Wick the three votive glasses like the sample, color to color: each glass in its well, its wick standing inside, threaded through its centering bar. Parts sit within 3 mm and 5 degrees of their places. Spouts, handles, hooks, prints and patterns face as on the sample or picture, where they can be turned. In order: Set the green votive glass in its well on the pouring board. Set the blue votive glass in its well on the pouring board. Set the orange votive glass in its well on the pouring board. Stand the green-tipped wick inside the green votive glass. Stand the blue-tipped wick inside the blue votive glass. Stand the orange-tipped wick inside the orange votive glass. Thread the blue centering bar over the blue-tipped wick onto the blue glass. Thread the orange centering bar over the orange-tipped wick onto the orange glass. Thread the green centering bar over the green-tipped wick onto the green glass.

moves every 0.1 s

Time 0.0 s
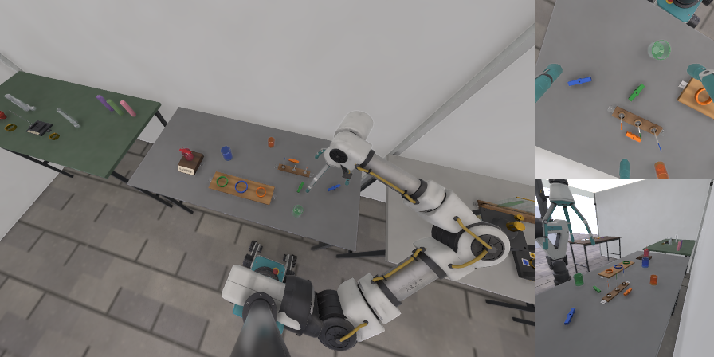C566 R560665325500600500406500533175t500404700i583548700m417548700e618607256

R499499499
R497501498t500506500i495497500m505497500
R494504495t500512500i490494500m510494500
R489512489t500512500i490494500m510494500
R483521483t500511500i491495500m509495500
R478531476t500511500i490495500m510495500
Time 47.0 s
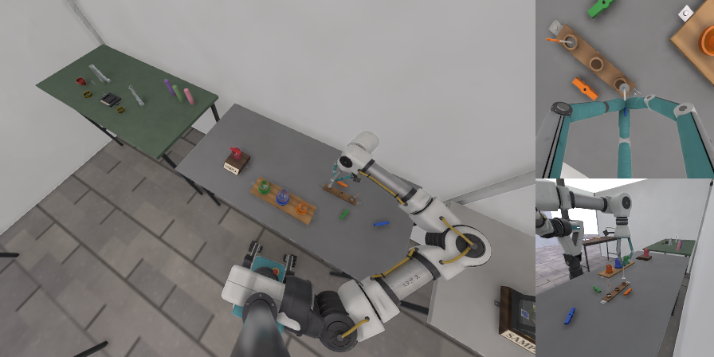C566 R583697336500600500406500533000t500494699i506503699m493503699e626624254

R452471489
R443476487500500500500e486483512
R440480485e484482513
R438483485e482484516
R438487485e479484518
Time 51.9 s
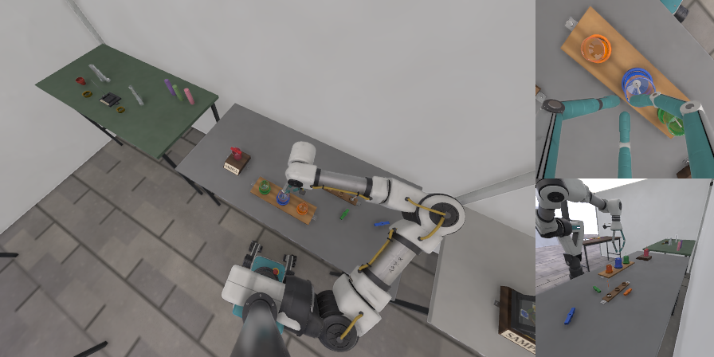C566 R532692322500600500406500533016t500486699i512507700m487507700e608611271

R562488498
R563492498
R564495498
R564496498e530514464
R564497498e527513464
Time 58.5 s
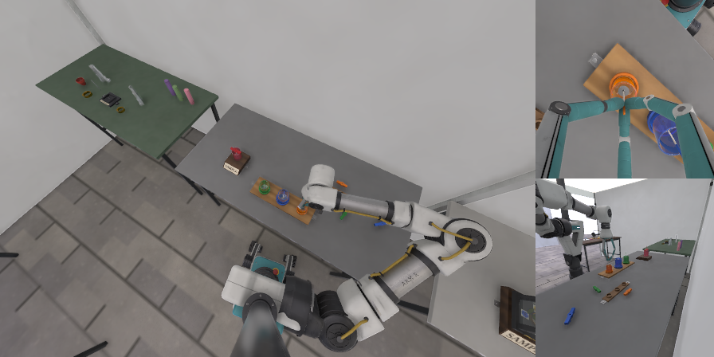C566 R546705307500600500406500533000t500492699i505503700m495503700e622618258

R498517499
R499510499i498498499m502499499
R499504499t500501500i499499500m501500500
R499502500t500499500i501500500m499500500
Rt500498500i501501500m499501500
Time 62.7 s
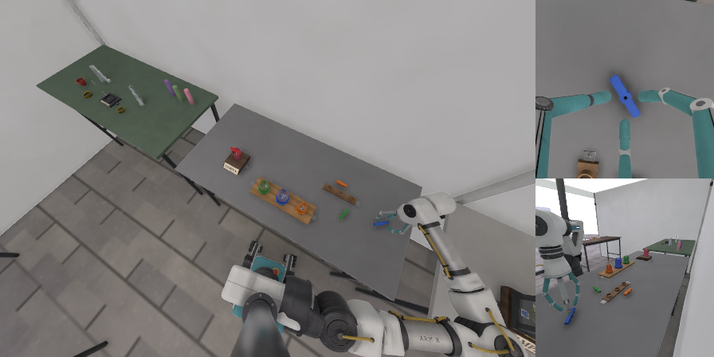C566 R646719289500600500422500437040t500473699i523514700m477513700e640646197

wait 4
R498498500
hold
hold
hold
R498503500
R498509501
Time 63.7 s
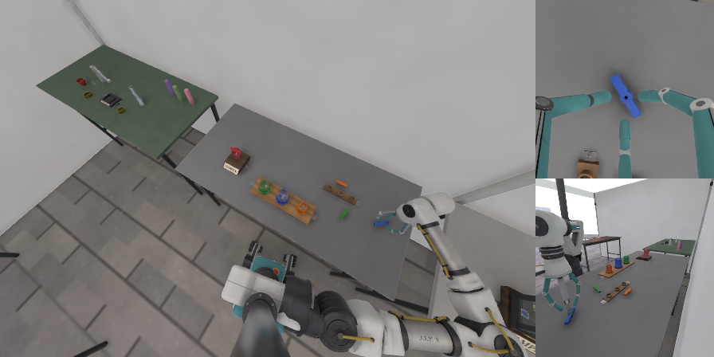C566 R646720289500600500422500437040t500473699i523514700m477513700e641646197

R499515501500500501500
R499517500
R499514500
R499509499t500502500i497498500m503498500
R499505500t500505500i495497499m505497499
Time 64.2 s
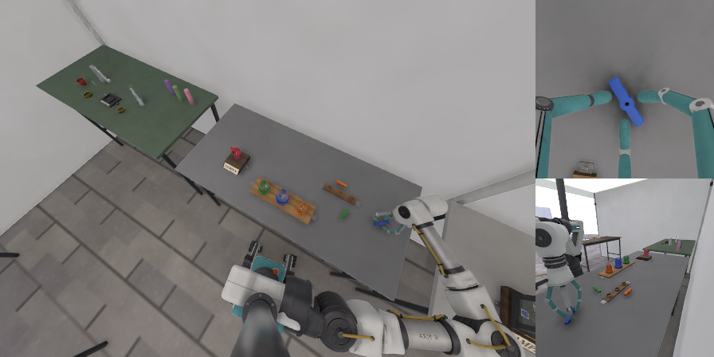C566 R646727289499600500422499437037t500474699i521513700m479512700e641647197

Ri495497500m505497500
R499501499t500505500i495497500m505497500
Rt500505500
Rt500501500i498498499m502499499
Rt500505498i493495497m507496497
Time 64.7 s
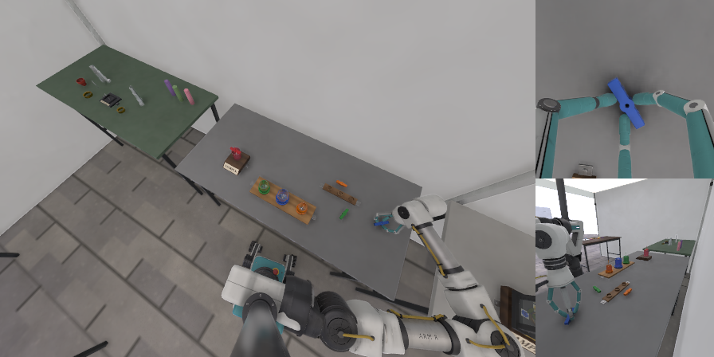C566 R646728289499600500422499437024t500481699i516509699m484509699e641647197

Rt500506498i491495497m509495497
hold
Ri491495497
R498497500m506499499
R498493500500501500500
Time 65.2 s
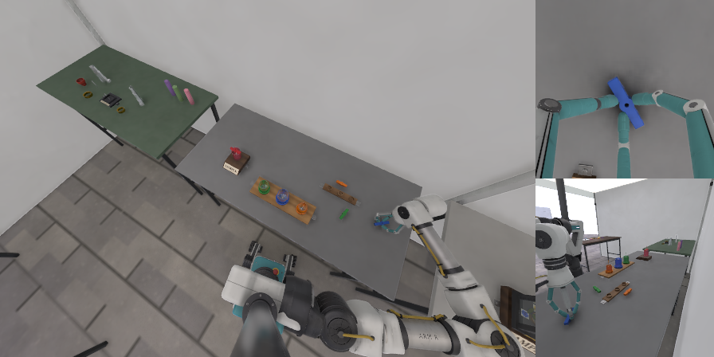C566 R646727289499600500422499437019t500484698i515508699m487506698e641647197

R496486500
R487478502500503500500m506500498
R476472505500505500500
R461468510500507499500
R449468513500508500500
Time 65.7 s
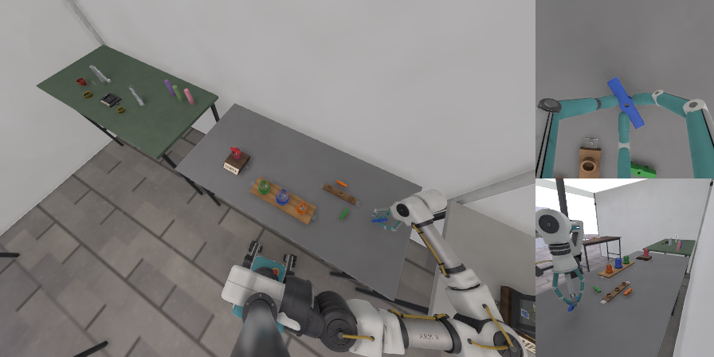C566 R637717292500600500418500443018t500484698i515508699m488506698e641645199

R441470515500509500500e501486522
R438472515500509500500e501483525
R437474516500509500500m506501498e498481530
R437476516500510500500e498483532
R437478516500510501500i491496497m506498498e496482534
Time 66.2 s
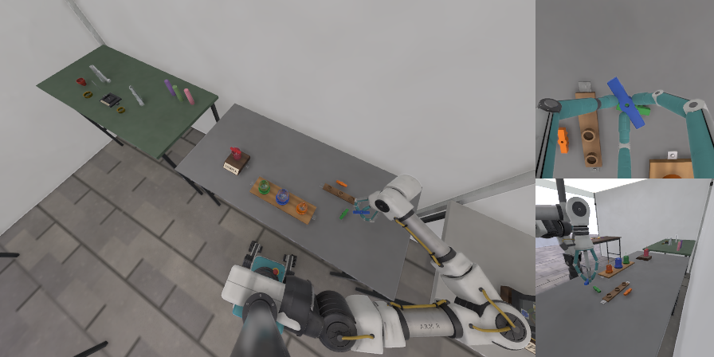C566 R610706299501600500411501455019t500484698i515508699m488506698e641638211

R436479515500510501500e494481536
R436479516500509501500e491478540
R436479516500509501500e488478543
R436480516500509501500e485477544
R435480516500510500500e482476545
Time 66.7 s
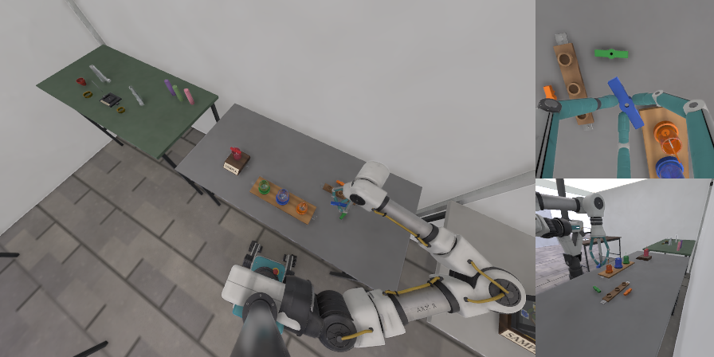C566 R582697307500600500405500469018t500484698i515508699m487506698e636627231

R435482516500510500500e478475546
R435482517500510501500e475476545
R435483516500509501500i492495497e471477545
R434484516500509501500e467478545
R434486516500509500500e464479544
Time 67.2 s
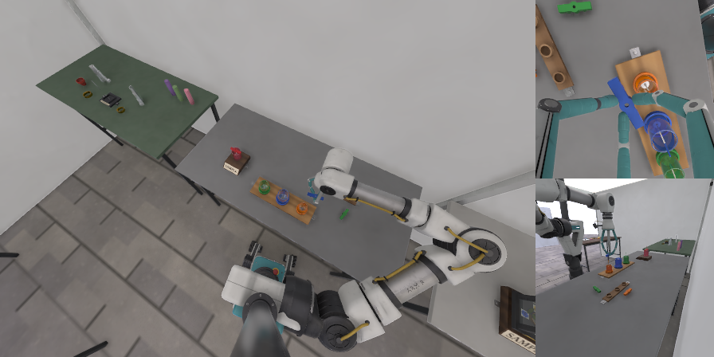C566 R553690314500600500401500483018t500484698i515508699m488505698e623615252

R434488517500509500500e461481543
R435492516500509500500e459484541
R437497515500509501500e459488538
R445504513501508501500m506500498
R457510510501507501500
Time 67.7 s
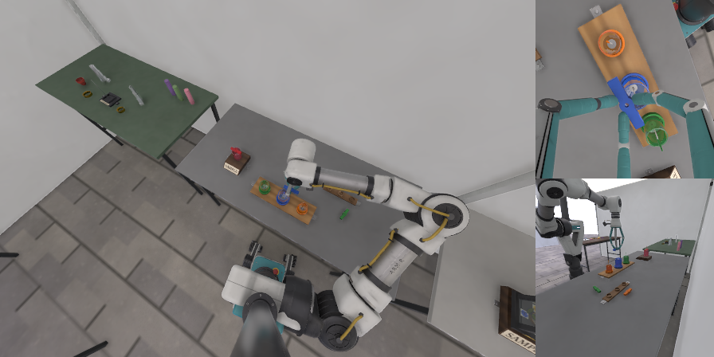C566 R527689321501600500400501497018t500484698i515508699m488506698e605607271

R473514506501505500500m506500499
R486514503500503500500m505498499
hold
R498503499500501501500
R498500499
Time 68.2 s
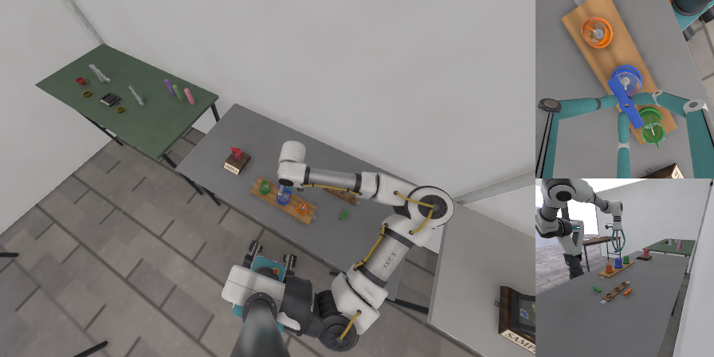C566 R522693322500600500400500501018t500484698i515508699m487505698e600609276

Rm506499498
hold
R499500500
R499504500m506500499
R500509500500499500500
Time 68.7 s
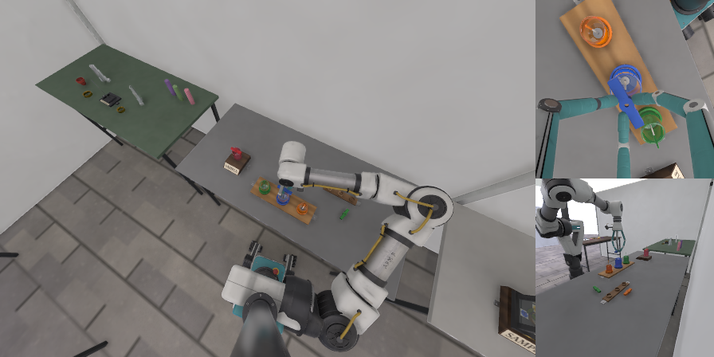C566 R522694323500600500400500501018t500484698i515508699m488505698e600609277

R500514500
R500517500e501507503
R499518499m506499498
R498518499
R498518498
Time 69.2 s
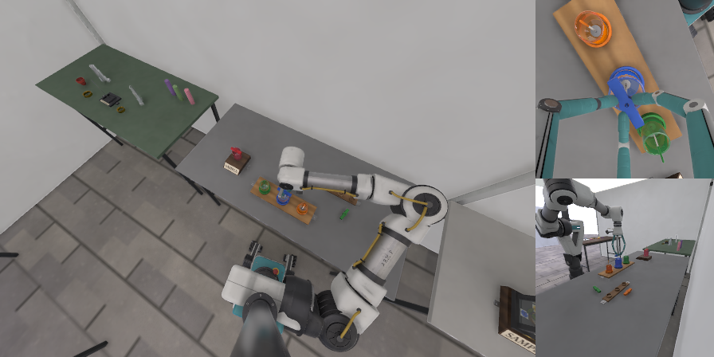C566 R522702323500600500400500500018t500484698i515508699m488505698e600613278

R498517498
R498513499
R499509499t500502499i494497498m504500499
R499504500t500501500i498499500m501500500
Rt500499500i501500500m499500500
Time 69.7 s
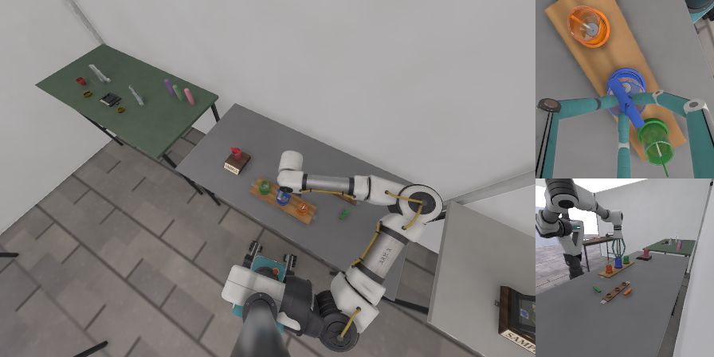C566 R522707323500600500400500500019t500484698i516508699m487506698e601616279

Rt500498500i501500500m499501500
R499500499t500498500i501501500m498501500
Rt500497500i502501500m498502500
Rt500498500
Rm497503500
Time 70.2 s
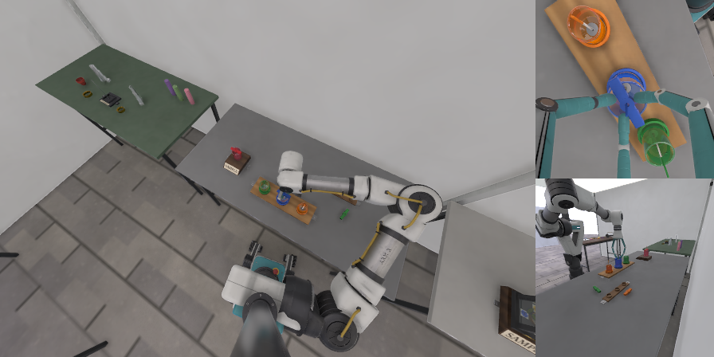C566 R522707323500600500400500500026t500480698i519510699m485507698e601616279

Rt500499501i500501500m497503501
Rt500498501i500501500m497503501
hold
hold
R498494499t500499500m499501500
R498487499
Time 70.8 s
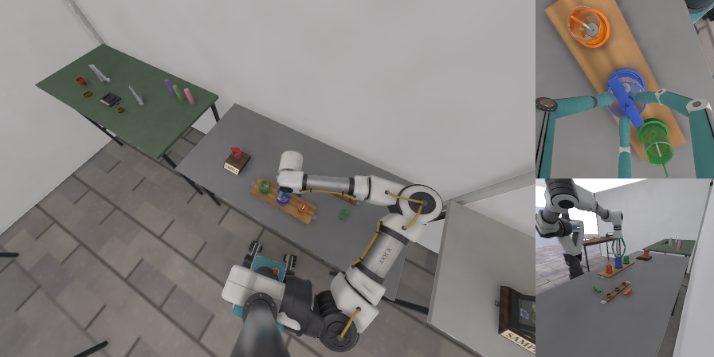C566 R522707322500600500400500500031t500478699i519511699m481511699e601616279

R500477500
R503469501e502486491
R514467503
R527471507t500497500i503502500m497502500
R542480510500501500500t500495500i504503500m496502500
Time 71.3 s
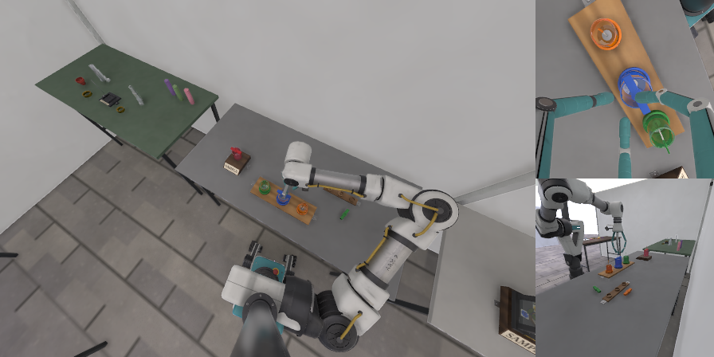C566 R529694324500600500400500500035t500476699i521512699m479512699e604610274

R553489513e530507476
R559497515e530509475
R560502515500501499500
R560507516
R559509515
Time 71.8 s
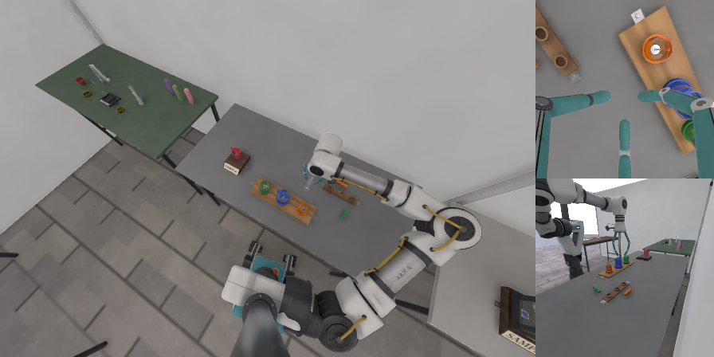C566 R555694331499600500400499502041t500473699i523513700m477513699e616615264

R560511515e522518482
R559512515501501499500e519516483
R559514515e516514485
R558517514
R557518515
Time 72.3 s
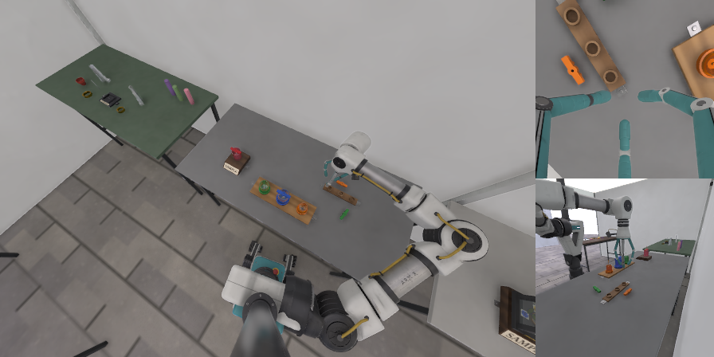C566 R582701338499600500400499502041t500473699i523513700m477513699e624622257

R556521514500501499500
R553525514
R548528512e506518498
R537529509e505516498
R526528506501501499500e503513500
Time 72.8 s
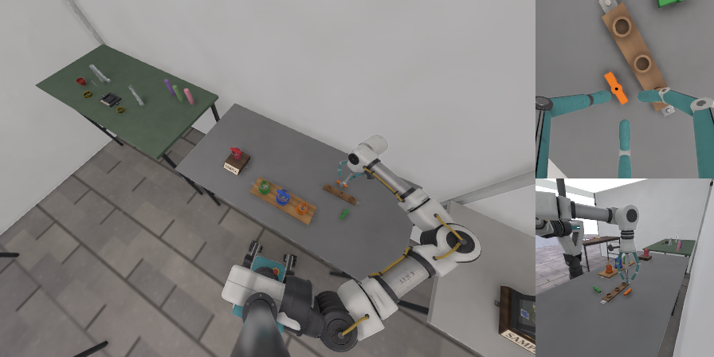C566 R603713343500600500400500503041t500473699i523513700m477513699e627630255

R515523503e502511501
R506516501e501511503
R501508500e501507501
hold
hold
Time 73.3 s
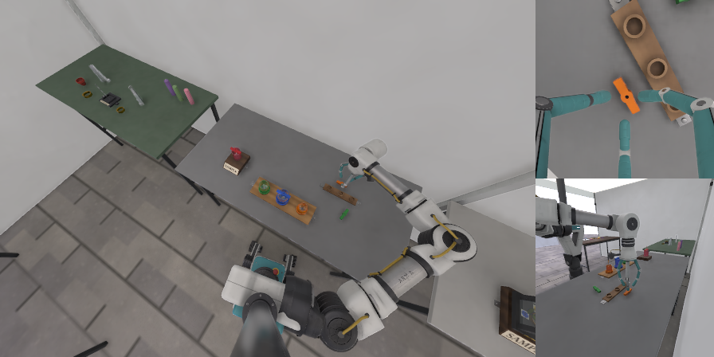C566 R606719344500600500400500504041t500473699i523513700m477513699e628633255

hold
R499504499
R499509500
R499516499499500500500
R499517500
R499514500
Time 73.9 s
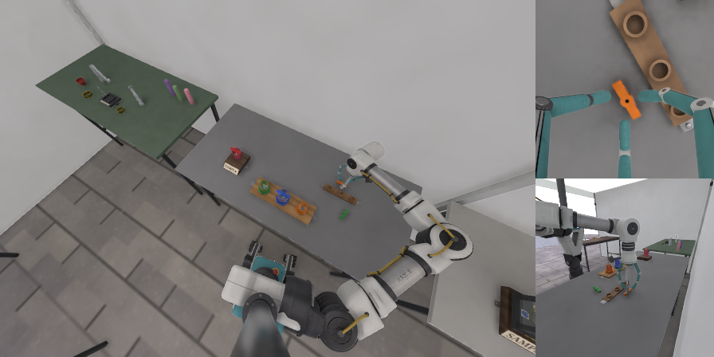C566 R606724344500600499400500504041t500473699i523513700m477513699e627635256

R499509499t500502500i498498500m502499500
R498505499t500508500i496497500m504498500
R498502499t500509500i496497500
R499501499t500504500i496498500m504498500
Rt500503500i496498500m504498500
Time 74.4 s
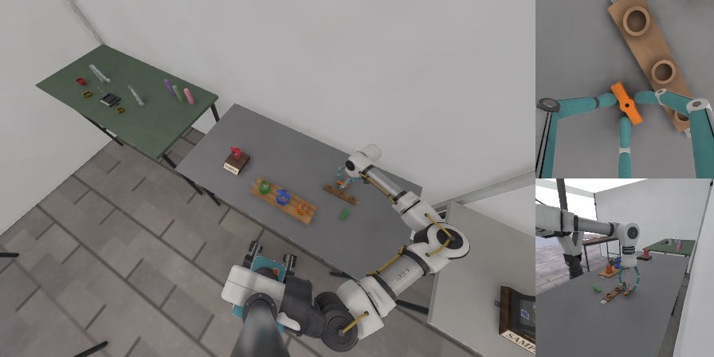C566 R606727344500600500400500504028t500481699i519510699m481511699e628637256

R499499499m504498500
Rt500504499i496498499m504498499
Rt500507498i491495497m508495497
hold
Ri491494497m506497498
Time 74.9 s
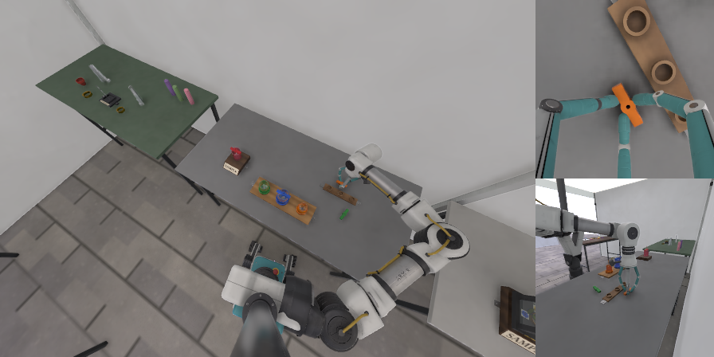C566 R606728344500600500400500504019t500485698i515509699m487506698e628637256

Rt500505499m505500499
R499493499i491493497
R497487499t500504499i493494497m504501499
R492478496i494494498m503501500
R485472491t500502499i495495498m502502500e501487494
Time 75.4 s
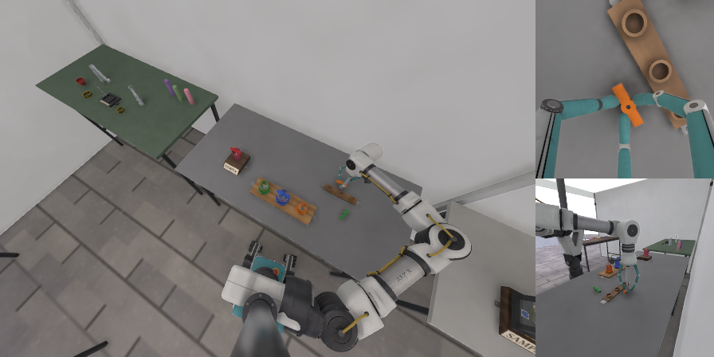C566 R605724344500600500400500504018t500486698i515509699m487507698e628636256

R473468483500499500500t500501500i496495499m501503501e502484491
R463467476e502483490
R454469472500499500500i495497499m501499500e502484490
R451472470500499500500t500501500i496498499m500499500e502484491
R449476468m499500500
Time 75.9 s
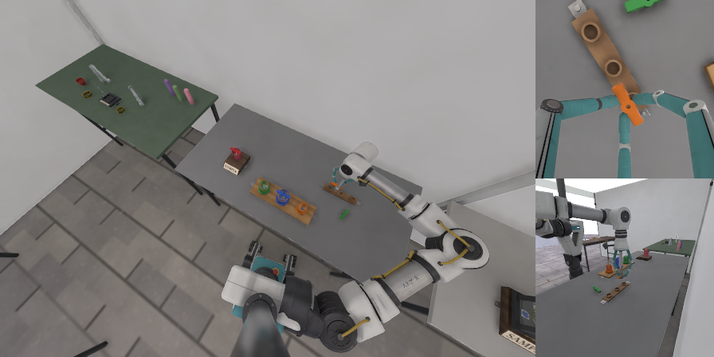C566 R590711334501600500400501503020t500485699i516510700m486507699e628628251

R448478467t500499500i498498499m499502500
R447480467499499501500
R447481468499498501500i499498499e495486501
R447482468e494484502
R448483467t500503499i496497499m503500499e491483505
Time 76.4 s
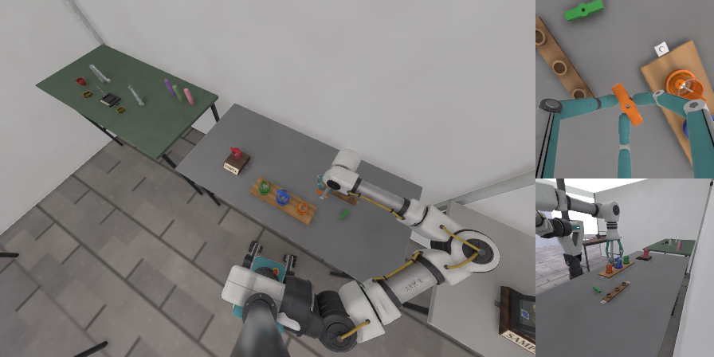C566 R567702320500600500400500501022t500484699i516509700m485508699e626621251

R451485469500499500500t500505499i493496498m506498498
R456488473t500506498i492496497m506497498
R465492479i491495497
R474495484t500503499i493496498m503499499
R483499489499499501500t500501500i495496499m502501500
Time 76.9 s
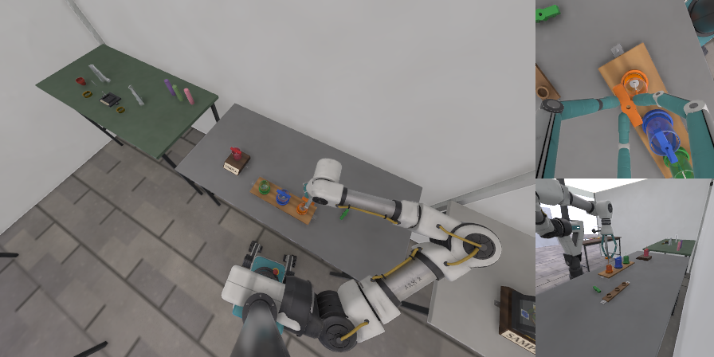C566 R549697309501600501400501500018t500486698i515510699m487506698e622615255

R490501494i496496499
R495501497t500501500m501502500
Rt500500501i497497498m500502500
Ri497497499
Ri498498499m500502501
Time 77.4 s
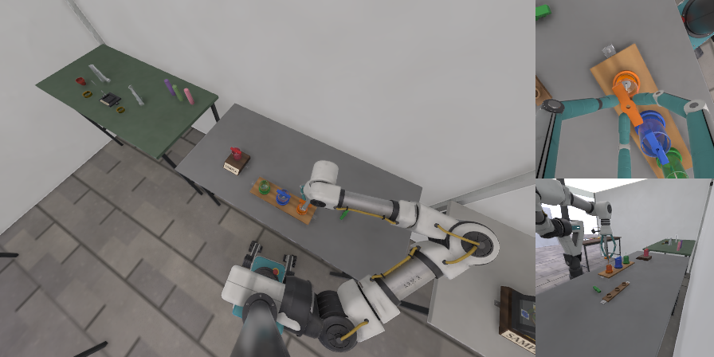C566 R547698307500600500400500499020t500485700i516509699m486507698e622615256

Rm499502501
Rt500500499
Ri498498500
R499501500
R499506500
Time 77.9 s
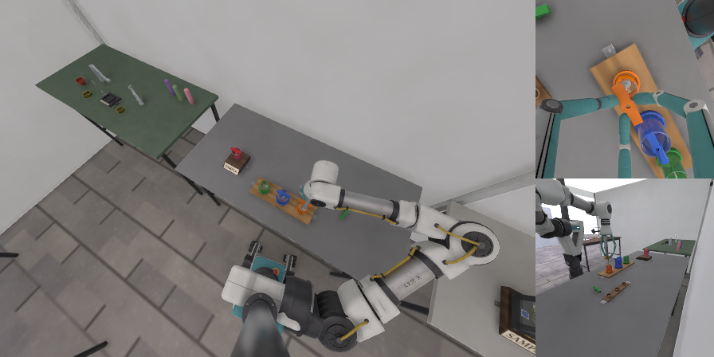C566 R547698307500600500400500499021t500485699i516510700m485508699e622615256

R499512500i498499499
R499516499
R499517499e502506501
R499518499e501506502
R498518500i497498499m502500499e500508504
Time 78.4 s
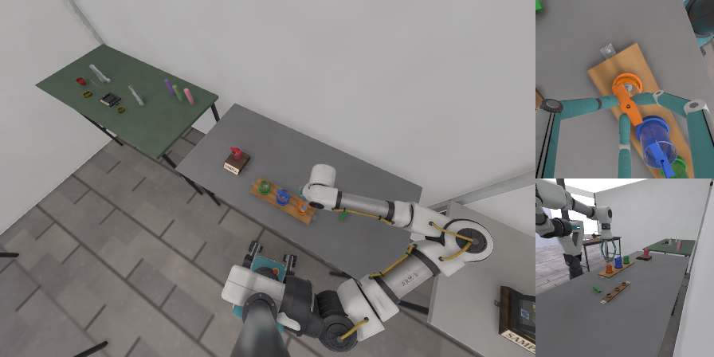C566 R547705308500600500400500499021t500485699i516510700m485508699e622618257

R498518500t500501500
R499515500i496498499
R499510499t500502500i495497499m502499500
R498506499t500501500i498499500m501500500
R498503499t500499500i501500500m500501500
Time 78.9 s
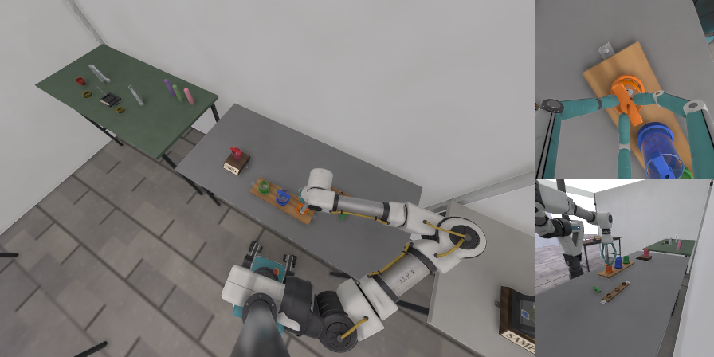C566 R547711308500600500400500499020t500485699i516510700m486508699e622621259

Ri501501500m499501500
Rt500498500i502501500m498501500
Rt500497500i502501500m498501500
R499499500t500496500i503501500m497502500
Rt500496500i501501499
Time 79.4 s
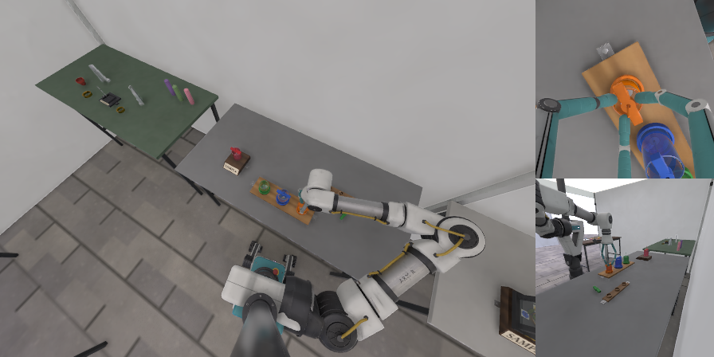C566 R547712307500600500400500499027t500481699i519511700m483509699e622621259

Rt500497500i500500499m498502500
hold
hold
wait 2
R499494499
R499487499t500499500
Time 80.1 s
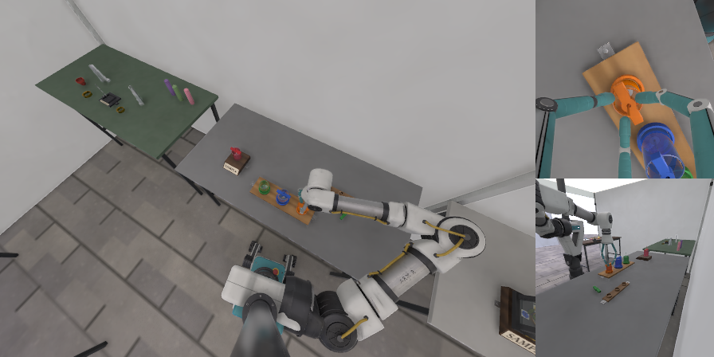C566 R547711307500600500400500499031t500478699i519511699m481511699e622621259

R500477499500502500500
R503470499500505500500t500496500i503502500m497502500
R515469497500509499500t500496500i504502500m495502500
R530475495500513499500e516494469
R545485493500516500500e523501458
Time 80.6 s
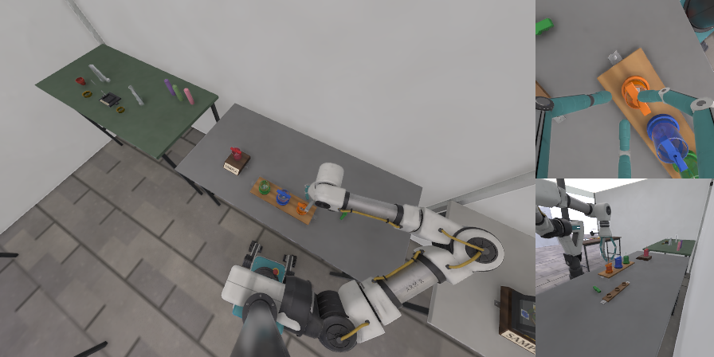C566 R554700307500600500401500511040t500474699i523513699m477513699e625617252

R555494492500519500500
R561502492500521500500
R562507492500522499500
R562512492500521499500
R560517492500521499500e517523458
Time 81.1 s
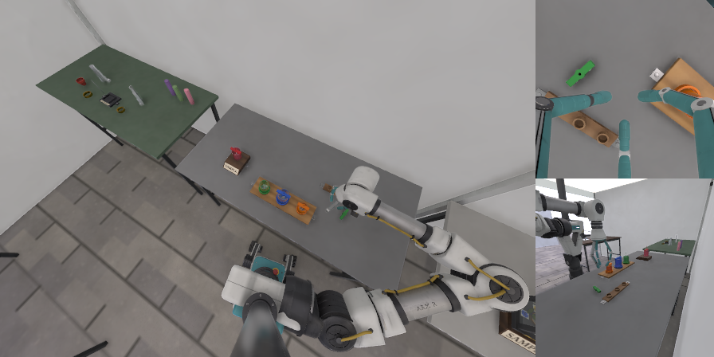C566 R581703304499600500409499542040t500473699i523513699m476513699e635624232

R556523492500521499500e514522461
R549528493500520499500
R537530495500518499500
R525531496500514499500
R513525498500510499500
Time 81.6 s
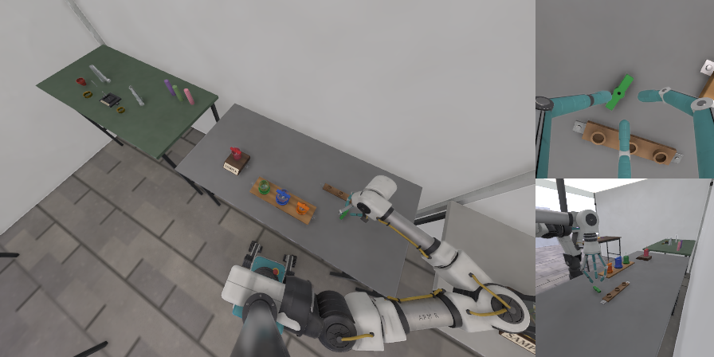C566 R599716301500600500424500566040t500473699i523513699m476513699e639633219

R505518499500507499500
R500509499
hold
hold
hold
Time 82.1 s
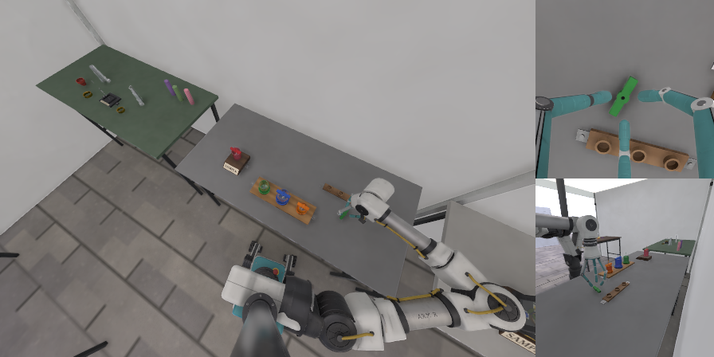C566 R600719301500600500428500569040t500473699i523513699m476513699e640635219

R499504500
R499509501
R499515501
R499517501
R499514500
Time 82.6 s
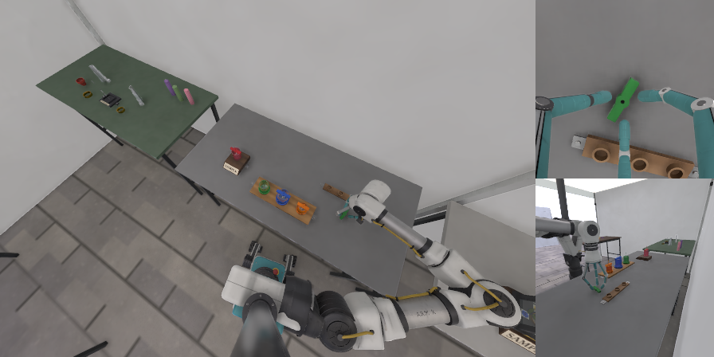C566 R600725301500600500427500569040t500473699i523513699m476513699e640637220

R499509500t500502500i498499500m502500500
R499505499t500504500i496498500m507497500
R499503499t500504500i496498500m508495500
Rt500504500i496498500m503498500
Rt500504500i496498500m503498500
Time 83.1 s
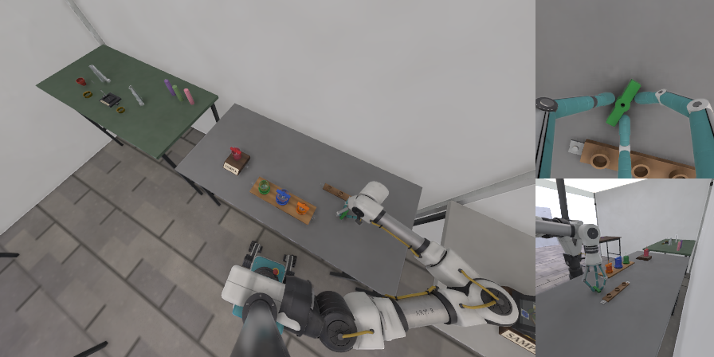C566 R601728301500600500427500569028t500479699i518511699m483510699e640638220

Rt500504500i496498500
Ri497498499m504498499
Rt500506498i492495497m509495497
hold
Rt500506498
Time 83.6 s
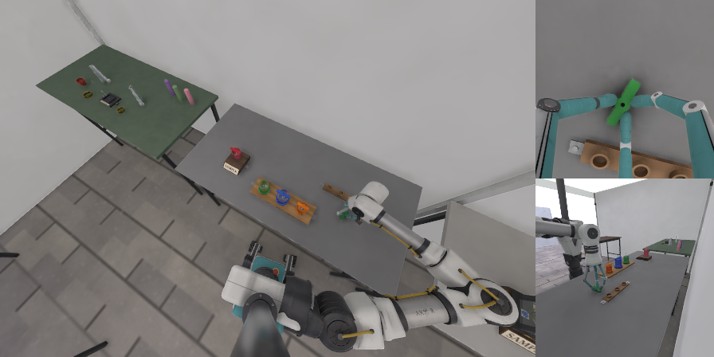C566 R601728301500600500427500569017t500482699i512508698m489508698e640638220

hold
R498493499500501500500m505495499
R497487500500502500500e500494498
R491477502500506500500e499490501
R483469505500510500500e496485508
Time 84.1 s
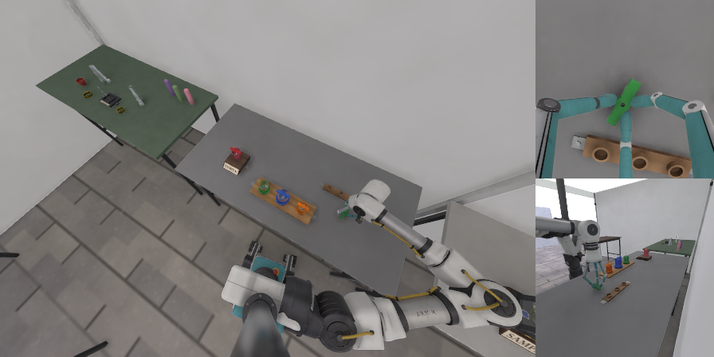C566 R599723302500600500431500572017t500482699i511508698m490508698e640636220

R470464510500515500500e494481518
R458463513500518500500e490477529
R449466516500519500500e486474537
R444469518500520500500
R442473519500521500500
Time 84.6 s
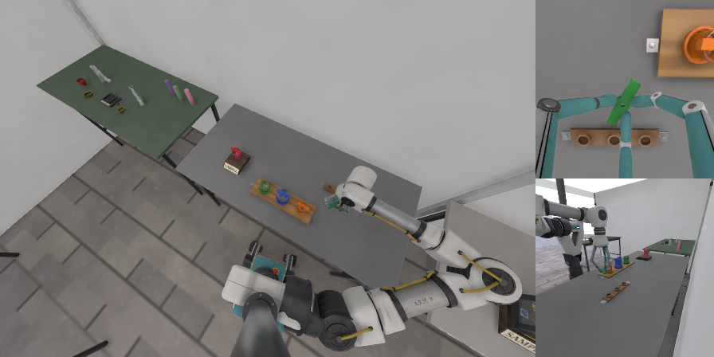C566 R580708309501600500453500589017t500482699i511508698m490508698e635626234

R441475519500521500500
R441477519500521501500e473475542
R440478519500521501500e469473541
R440479519500521501500
R439480520500521501500
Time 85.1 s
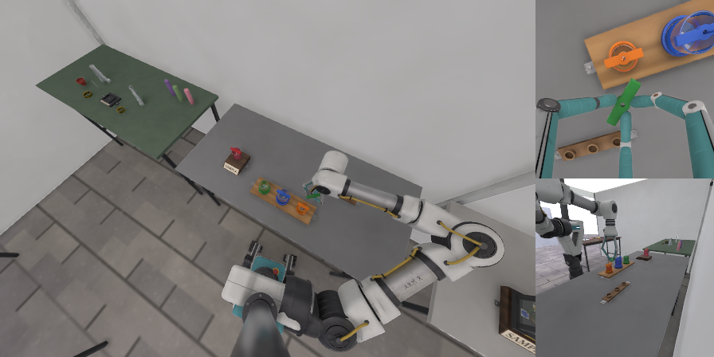C566 R554698318501600500485500599017t500482699i511508698m490508698e621613255

R439482519500521501500i497496500m504494498
R439483519500520500500e458480536
R439484519501520500500e455481534
R438484520501521500500e452482532
R438486520501521501500t500504499i499497499m503495498e451485530
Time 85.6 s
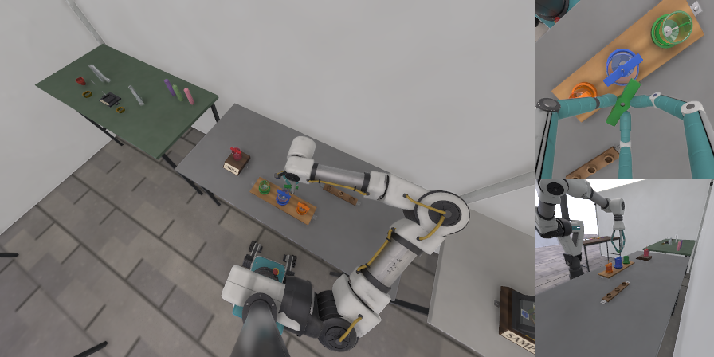C566 R527691327501600500517500599017t500482699i511508699m489507698e601604272

R438489520500521501500i500497499m502496498e448488529
R439494519500520501500t500503500e448492527
R442499519501519500500t500505499i499497499m502496499
R451506516501517500500t500507499i497497499m503496499
R462512512501514500500t500508498i496497499m504495499
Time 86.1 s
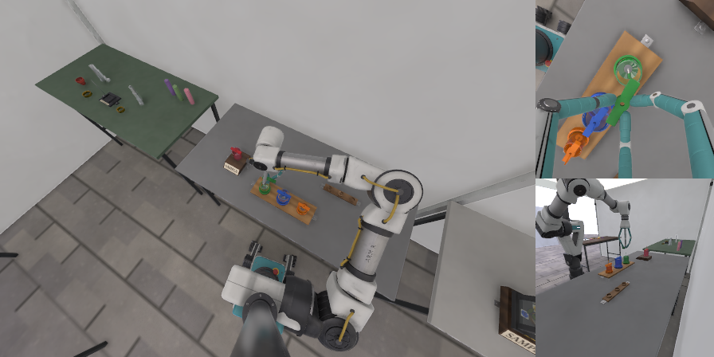C566 R503691335501600500545500589017t500482699i512507698m489507698e578600284

R477515507501510501500t500506499i497497499
R488514503501507501500t500505499i500497500m502496499
R496509500t500503499i501498500m500497499
Ri502499500m499498500
Rt500502499i502500500m499499500
